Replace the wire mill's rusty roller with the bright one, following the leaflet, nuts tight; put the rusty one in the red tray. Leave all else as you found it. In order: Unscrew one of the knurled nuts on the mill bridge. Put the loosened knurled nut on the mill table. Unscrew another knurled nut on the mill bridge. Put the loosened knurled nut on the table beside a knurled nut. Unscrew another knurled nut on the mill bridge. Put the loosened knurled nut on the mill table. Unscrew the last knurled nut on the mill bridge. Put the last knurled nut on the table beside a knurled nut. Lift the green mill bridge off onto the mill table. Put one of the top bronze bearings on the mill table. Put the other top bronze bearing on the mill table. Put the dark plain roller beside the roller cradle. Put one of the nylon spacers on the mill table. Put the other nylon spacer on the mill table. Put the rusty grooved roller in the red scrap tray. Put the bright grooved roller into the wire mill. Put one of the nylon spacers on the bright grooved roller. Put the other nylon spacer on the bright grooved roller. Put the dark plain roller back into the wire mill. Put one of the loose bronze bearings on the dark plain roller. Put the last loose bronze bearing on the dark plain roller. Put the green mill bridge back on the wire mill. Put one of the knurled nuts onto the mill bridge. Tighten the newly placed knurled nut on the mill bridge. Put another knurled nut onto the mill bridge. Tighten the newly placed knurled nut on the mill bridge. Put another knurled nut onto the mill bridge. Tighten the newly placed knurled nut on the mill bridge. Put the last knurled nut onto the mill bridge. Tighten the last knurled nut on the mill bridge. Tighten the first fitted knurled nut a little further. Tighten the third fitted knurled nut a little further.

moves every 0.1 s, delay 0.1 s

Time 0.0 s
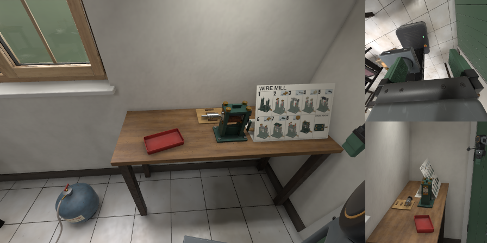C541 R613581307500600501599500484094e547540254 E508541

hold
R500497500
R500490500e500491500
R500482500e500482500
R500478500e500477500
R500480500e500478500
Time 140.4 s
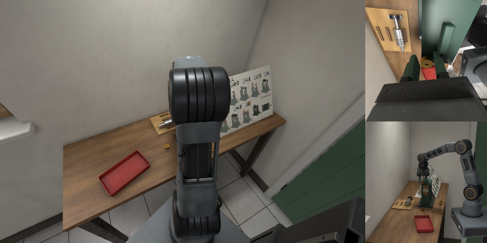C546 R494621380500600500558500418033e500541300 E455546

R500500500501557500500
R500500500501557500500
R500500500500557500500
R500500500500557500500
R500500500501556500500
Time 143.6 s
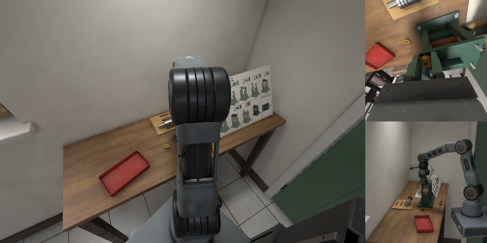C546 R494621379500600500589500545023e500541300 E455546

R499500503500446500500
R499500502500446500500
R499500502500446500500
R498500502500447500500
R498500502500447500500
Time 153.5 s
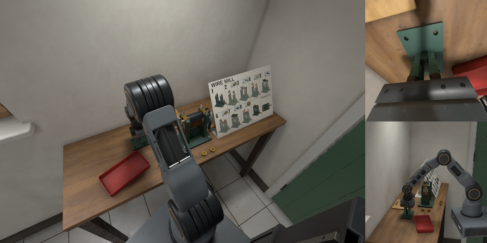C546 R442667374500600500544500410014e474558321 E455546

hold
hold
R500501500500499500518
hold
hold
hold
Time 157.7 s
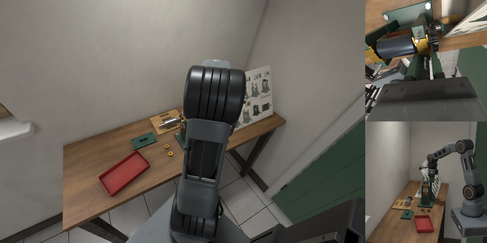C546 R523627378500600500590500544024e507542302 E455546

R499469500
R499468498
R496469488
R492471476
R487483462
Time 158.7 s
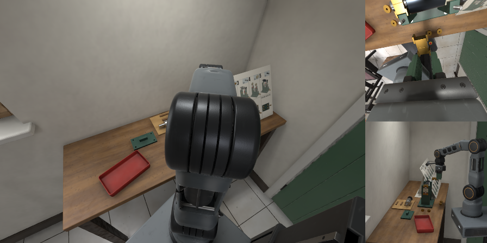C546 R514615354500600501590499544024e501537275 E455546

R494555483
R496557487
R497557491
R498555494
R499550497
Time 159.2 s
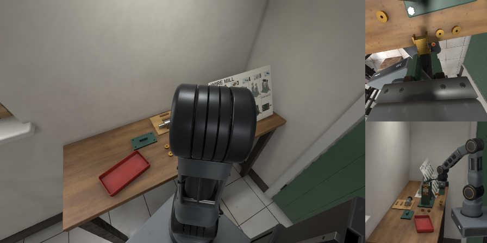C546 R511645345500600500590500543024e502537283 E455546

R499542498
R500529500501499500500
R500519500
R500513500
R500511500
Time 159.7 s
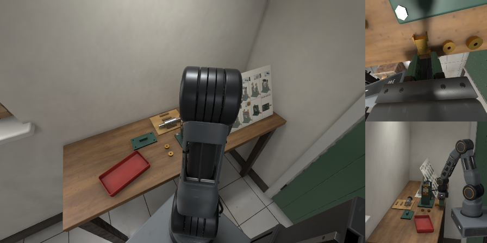C546 R511665344500600500590500544024e505542301 E455546

R500507500
hold
hold
R500501500499500500510
hold
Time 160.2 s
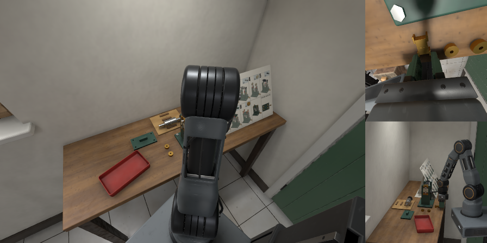C546 R511668344500600501590499544024e505543304 E455546

hold
hold
hold
hold
R500499501
R500493501
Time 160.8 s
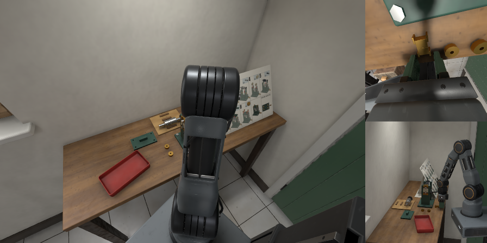C546 R511668344500600500590500544034e505543305 E455546

R500486500
R500473500
R499461501
R498452503
R498449505
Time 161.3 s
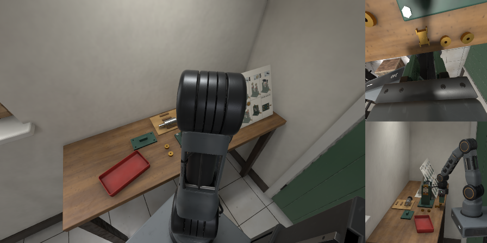C546 R511654345500600500590500544034e504539294 E455546

R497448508
R495448510
R493450515
R491452520
R487457528
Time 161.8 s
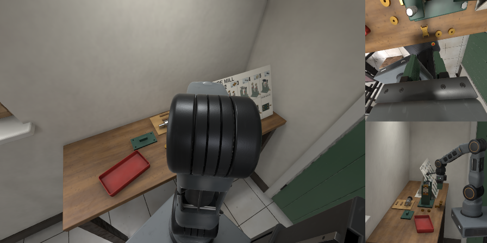C546 R508627350500600500590500544034e501537276 E455546

R484465533
R484484535
R486502532
R491516520
R496522507
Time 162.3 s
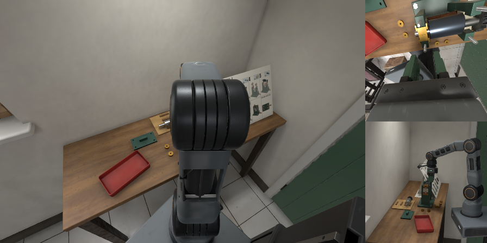C546 R501617366500600500590500544034e501538285 E455546

R500523500
R500521500
R500513501
R500505500
hold
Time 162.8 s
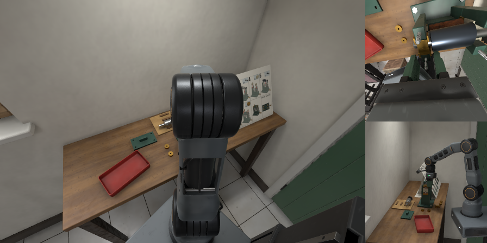C546 R500627367500600500590500544034e501539291 E455546

R500501500500500500466
hold
hold
hold
hold
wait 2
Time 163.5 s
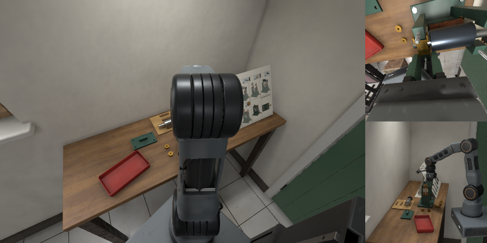C546 R500627367500600500590500544024e501539291 E455546

hold
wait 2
R499488500500500500500
R499476500
R499469500
R502468500
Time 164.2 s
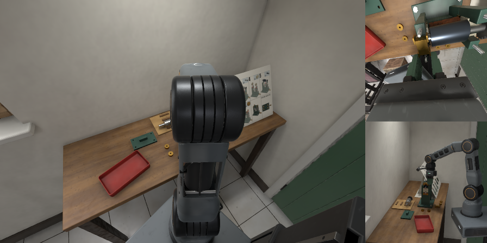C546 R500620367500600500590500544024e501538289 E455546

R512469498
R524471496
R538479494
R548489492
R552503490
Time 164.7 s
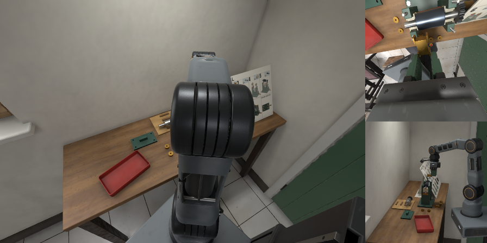C546 R512607365500600500590500544024e502537283 E455546

R551516491
R546529492
R540539493
R531546495
R525551496
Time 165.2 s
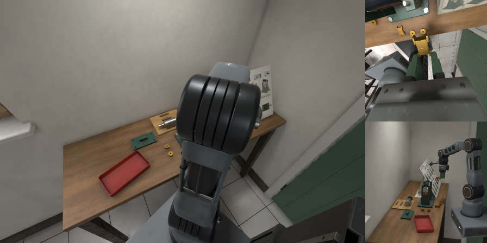C546 R537619360500600500590500544024e505538286 E455546

R519554497
R514555497
R509556498
R506555499
R503550500
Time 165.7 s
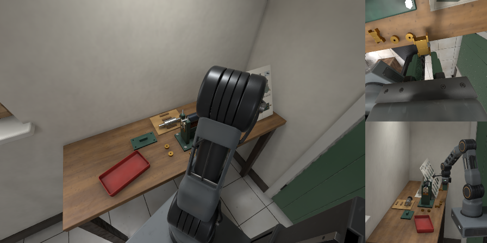C546 R545648359500600500590500544024e514542300 E455546

R501542500
R500530499
R499519499
R499513500
R500512500
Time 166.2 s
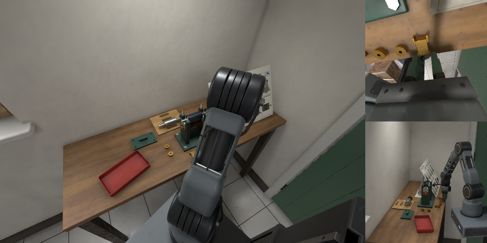C546 R546665358500600500590499544024e520548311 E455546

R500507500
hold
R500501500
hold
R500501500500500500510
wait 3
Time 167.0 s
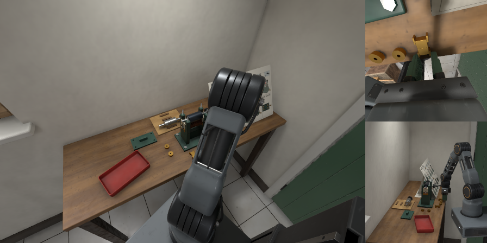C546 R546668359500600500590500544024e522550313 E455546

hold
hold
R500498500
R500494500
R500486500500503500519
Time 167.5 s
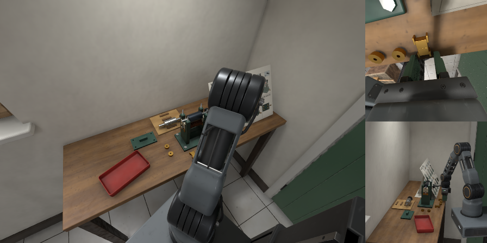C546 R546668358500600500590500544034e521550313 E455546

R499470501500516500500
R497455501500531500500
R494445502500541500500
R491442505500544500500
R486442508500545500500
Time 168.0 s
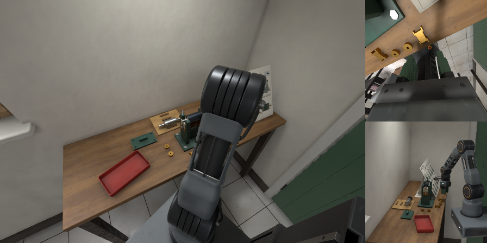C546 R544650359500600501600499507050e515543302 E455546

R482444510500546500500
R476446513500546501500
R471450515500545501500
R464456519500542500500
R458463522500537500500
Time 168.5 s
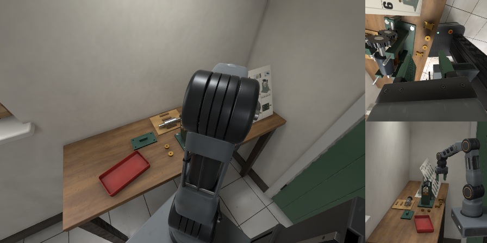C546 R534620365500600501572500431053e507539290 E455546

R452476525500522501500
R451490526500508501500
R459511523
R470527516
R484533508
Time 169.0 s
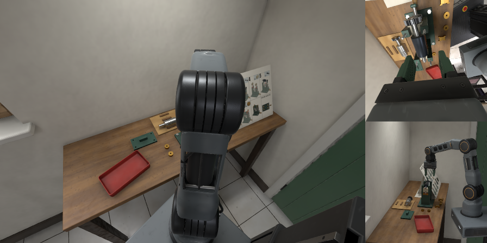C546 R511611377500600500544500410053e503539295 E455546

R494530503
R499528501
R500526501
R500525500
R500521500500500500460
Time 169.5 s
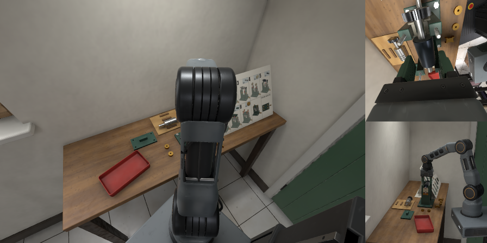C546 R507627379500600500544500410053e503542302 E455546

R500513500500500500460
R500505500500500500460
hold
R500500500500500500460
R500499500500500500460
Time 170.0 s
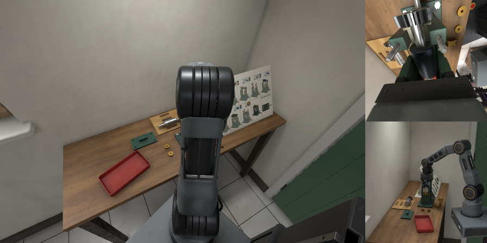C546 R507633379500600500544500410042e503543304 E455546

R500499500500500500490
R500499500500500500490
R500499500501500500490
hold
hold
hold
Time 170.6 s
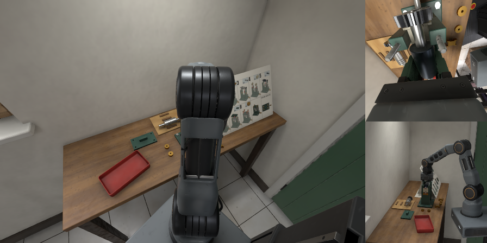C546 R507633379500600500544501410039e503542304 E455546

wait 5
R500498501
hold
hold
R500487500
R500475500
R500467500
R500464500
R500465500
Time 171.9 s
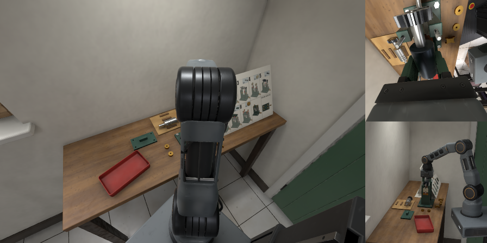C546 R507625379500600501544501410039e503541301 E455546

R498467501
R489470509
R478475520
R467492529
R460510535
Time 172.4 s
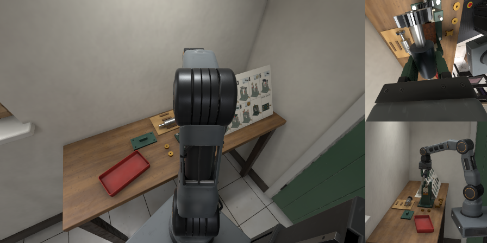C546 R502610383500600500544501410039e501541300 E455546

R458524536
R460530535
R463535532
R466538530
R469543526
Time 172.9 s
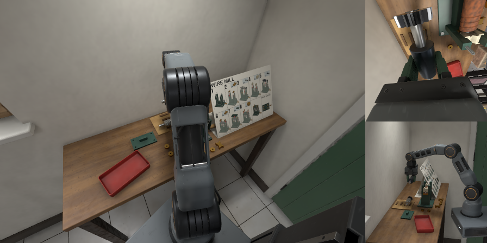C546 R481622401500600500544500410039e494551320 E455546

R474546522501499500500
R483542515
R491533508
R498517503
R500504500
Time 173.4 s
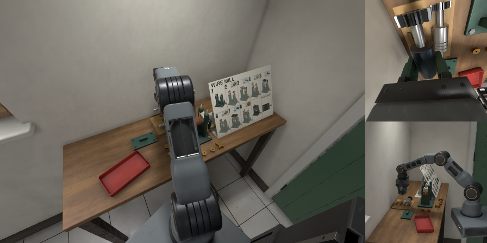C546 R470645411500600500545500411039e488565334 E455546

hold
R500497499500500499500
hold
hold
hold
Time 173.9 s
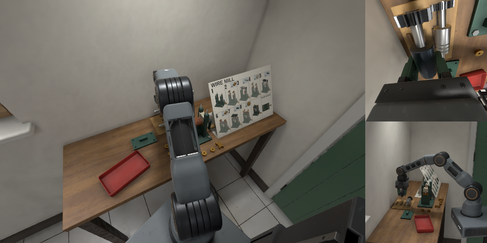C546 R470647411500600500545500411039e488566334 E455546

hold
R501497500
R501497499
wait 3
R500506506505501502500
R499515511509502504500
R499520514510502505500
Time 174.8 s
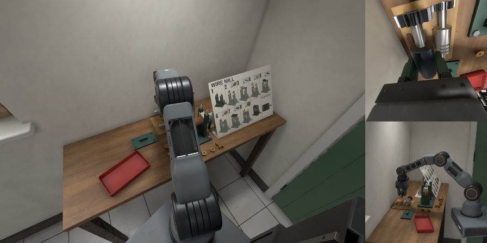C546 R470648412499600503545503411039e488566334 E455546

R498520513510502504500
R498519510507501503500
R498517505
R499516503
R499514502
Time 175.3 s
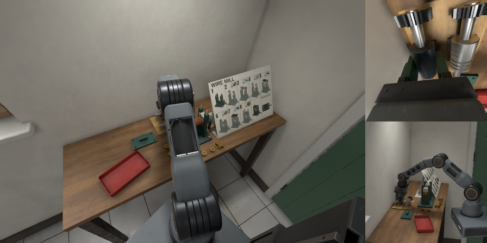C546 R469660418493599515542517411039e488570337 E455546

R499508501
hold
hold
R500500500501500500513
hold
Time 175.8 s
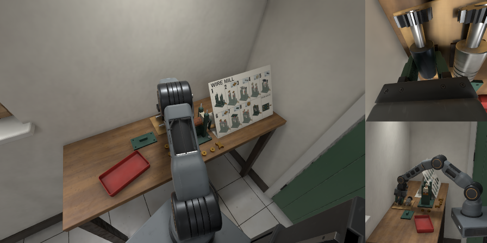C546 R469665419492599515542517411039e488572339 E455546

hold
hold
hold
hold
R500497499
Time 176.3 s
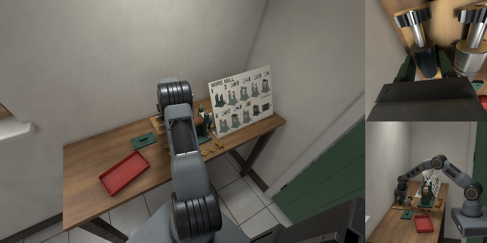C546 R469665419492598516542518411052e488572339 E455546

R501489498
R501483497
R502480497
R502480495497500499500
R504478492493500497500
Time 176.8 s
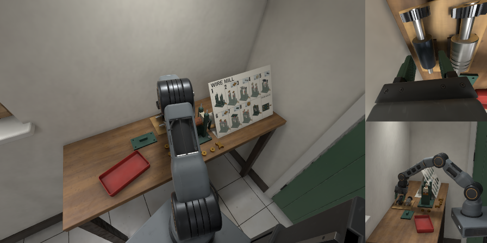C546 R469658418493598516542518411052e488568337 E455546

R505478491490500495500
R505478490489500494500
R505472491492493495482
R507461493496481498500
R515452491499471500500
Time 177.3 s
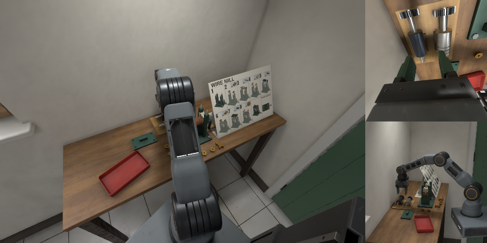C546 R472644413500600501549501413052e489566335 E455546

R524451486499465500500
R533455481499462499500
R540461477499462499500
R546468474499462500500
R549474472499462500500
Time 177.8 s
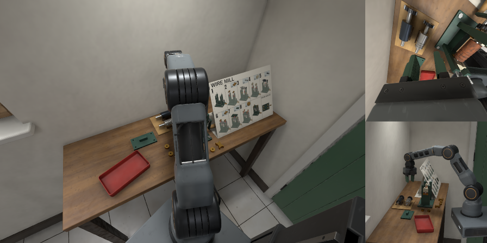C546 R487620404500600501592500462034e495553322 E455546

R551481471500462500500
R552487470500462500500
R550497471499464500500
R543509475499467499500
R530519483499475499500
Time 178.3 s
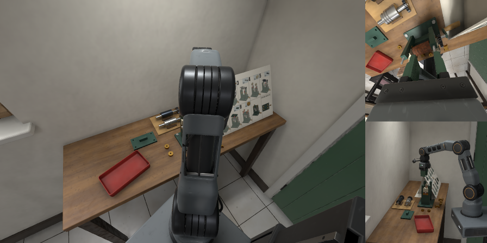C546 R513614388499600501596500529034e504544307 E455546

R515525492
R504528498500497500500
R500529500
R500528500
R500526501
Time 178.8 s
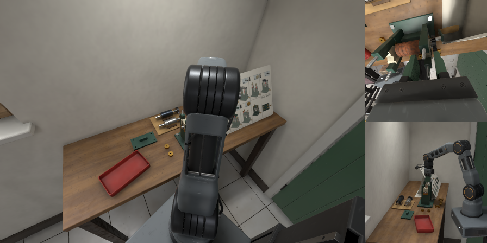C546 R519627385500600500590500544034e507544307 E455546

R500518500500500500465
R500508500
R500502500
hold
hold
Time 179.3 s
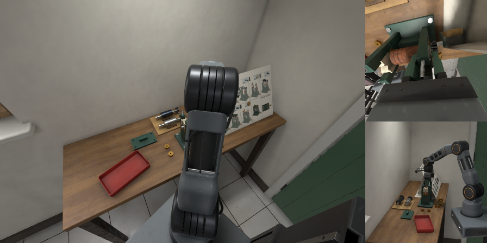C546 R519634385500600500590500544025e507545310 E455546

hold
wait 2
R500489500
R500478500
R500472499
R500473500
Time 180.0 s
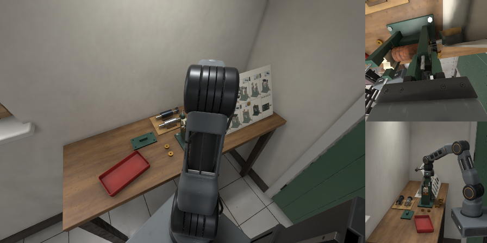C546 R519629385500600500590500544024e507544308 E455546

R499473500
R500473500
R500473500
R499473498
R494472490
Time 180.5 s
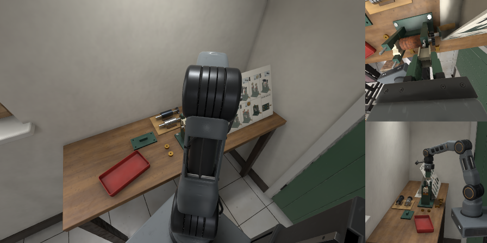C546 R519615385500600500590500544024e506542304 E455546

R488473479
R480479465
R475489456
R473503453
R474516454
